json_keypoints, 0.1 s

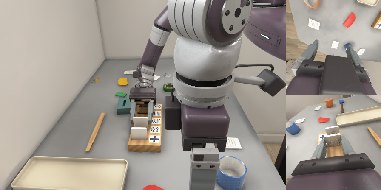R 492 65 64, 1 91 -41, 100 -1 1, 49. L 360 399 230, 0 0 -100, 0 -100 0, 94. Base. Camera 402 628 484, 12 -86 -49, -99 -10 -6
{"right": {"points": [490.4, -44.5, 114.1, 457.2, 64.9, 64.0, 526.0, 64.5, 64.7]}, "left": {"points": [360.0, 399.4, 349.9, 359.7, 342.2, 230.0, 359.7, 456.2, 229.8]}, "base": [0.0, 0.0, 0.000]}

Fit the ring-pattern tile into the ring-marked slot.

{"right": {"points": [490.3, -45.1, 108.9, 461.8, 64.3, 58.7, 521.6, 63.8, 59.4]}, "left": {"points": [359.8, 399.3, 349.8, 359.7, 342.2, 229.9, 359.6, 456.2, 229.7]}, "base": [0.1, 0.0, 0.000]}
